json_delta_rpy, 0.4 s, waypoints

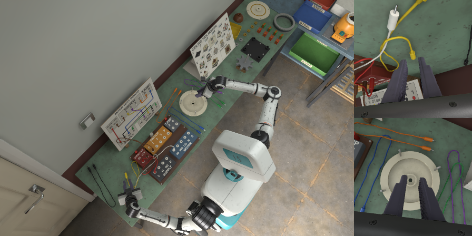R 521 -379 170, 41 11 -91, 26 -97 0, 23. L 507 324 59, 61 -38 -69, 53 85 1, 23. Base. Camera 138 430 1825, 21 -33 -92, -77 -63 5

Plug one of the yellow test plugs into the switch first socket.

{"right": {"position": {"x": 0.3, "y": 0.3, "z": -0.1}}, "left": {"position": {"x": 34.3, "y": -22.1, "z": -26.6}, "rotation": {"roll": -0.5, "pitch": 0.1, "yaw": 0.2}}}
